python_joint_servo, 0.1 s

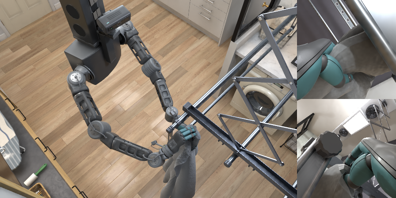R joints 76 35 -57 46 1 56 82, 752 -216 1673, 46 87 -17, 9 15 99, 10, tips 14 28 124, 22 52 126, 4 54 126, -13 51 122. L joints 67 -19 -54 32 -42 -17 174, 771 -237 1528, 45 -89 1, -89 -45 0, 12, tips 15 -33 123, 20 -64 123, 3 -56 128, -13 -60 120. Torso joints 747. Base. Camera 870 -729 2785, -30 43 -85, 85 52 -4
right.servo_j([1.321, 0.609, -1.000, 0.794, 0.025, 0.984, 1.435])
right.gripper.move(0.010)
right.move_thumb(0.014, 0.028, 0.124)
right.move_index(0.022, 0.052, 0.126)
right.move_middle(0.004, 0.054, 0.126)
right.move_ring(-0.013, 0.051, 0.122)
left.servo_j([1.172, -0.338, -0.937, 0.567, -0.738, -0.301, 3.039])
left.gripper.move(0.012)
left.move_thumb(0.015, -0.033, 0.123)
left.move_index(0.020, -0.064, 0.123)
left.move_middle(0.003, -0.056, 0.128)
left.move_ring(-0.013, -0.060, 0.120)
torso.move(0.747)
base.move(0.000, 0.000, 0.000)

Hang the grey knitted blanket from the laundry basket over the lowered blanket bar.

right.servo_j([1.324, 0.604, -0.998, 0.783, 0.025, 0.991, 1.435])
right.gripper.move(0.071)
right.move_thumb(0.015, 0.002, 0.124)
right.move_index(0.021, 0.092, 0.125)
right.move_middle(0.004, 0.090, 0.126)
right.move_ring(-0.014, 0.088, 0.122)
left.servo_j([1.188, -0.348, -0.937, 0.543, -0.724, -0.293, 3.032])
left.gripper.move(0.000)
left.move_thumb(0.020, -0.073, 0.101)
left.move_index(0.020, -0.056, 0.121)
left.move_middle(0.005, -0.033, 0.117)
left.move_ring(-0.012, -0.057, 0.120)
